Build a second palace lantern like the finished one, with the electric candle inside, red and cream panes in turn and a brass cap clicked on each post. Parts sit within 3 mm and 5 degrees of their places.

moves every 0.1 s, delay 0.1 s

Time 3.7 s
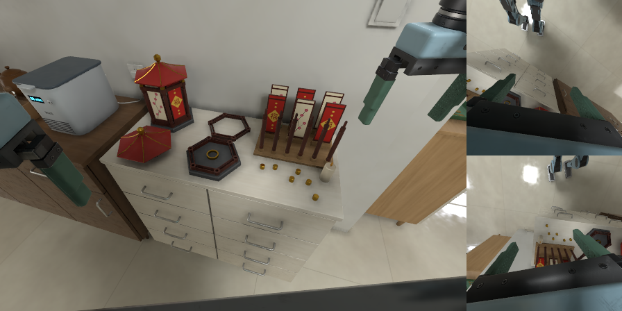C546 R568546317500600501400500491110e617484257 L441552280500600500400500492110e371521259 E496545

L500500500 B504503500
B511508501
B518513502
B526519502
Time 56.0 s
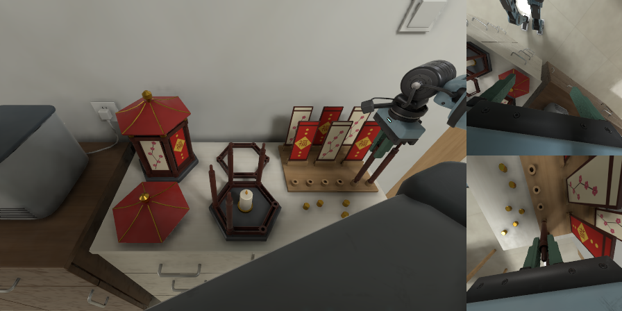C546 R603600351500600500499500600015e638541283 L428552258500600500408500461110e367521216 E477546

R468484484
R459492479
R455498477
R454501477
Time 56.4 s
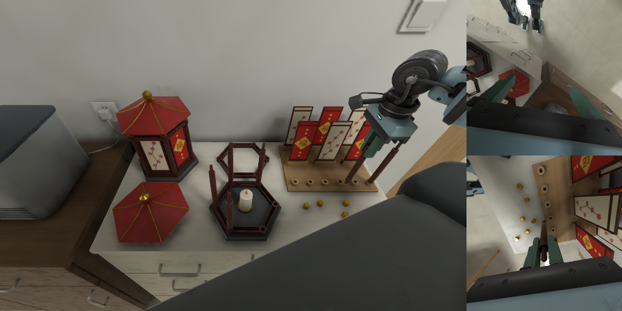C546 R588595344501600500499500600015e637541284 L428552258500600500408500461110e368521216 E477546

R454501477
R454500477
R454500476e488504522
R454500476500499501500e485504524
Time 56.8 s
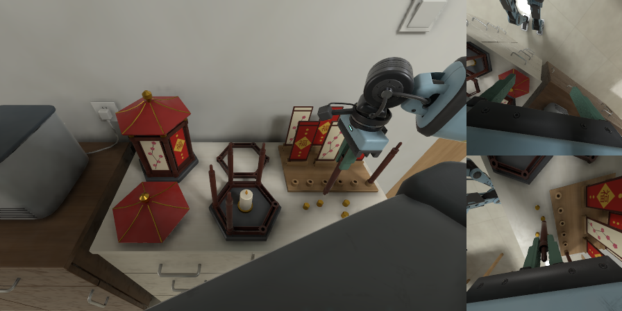C546 R568595333501600500499500600015e633544291 L428552258500600500408500461110e368521216 E477546

R454499477
R455501476
R454501477
R454500477
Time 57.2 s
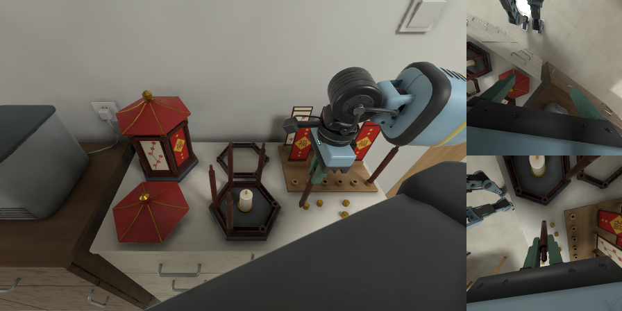C546 R548595323500600501498499600015e624547303 L428552258500600500408500461110e367521216 E477546

R454500476
R454500477e456506533
R461503480
R472508485
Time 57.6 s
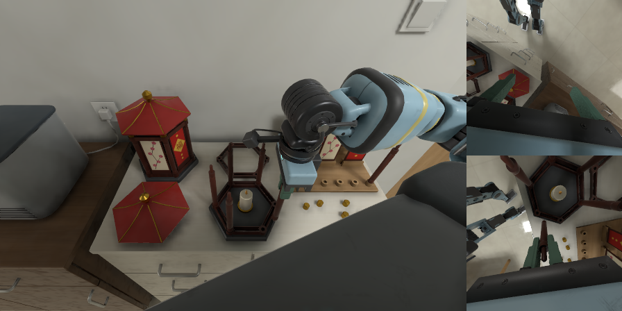C546 R528595313500600501498499600015e606551318 L428552258500600500408500461110e368521216 E477546

R485509491
R494505497
R499501500
R500500500
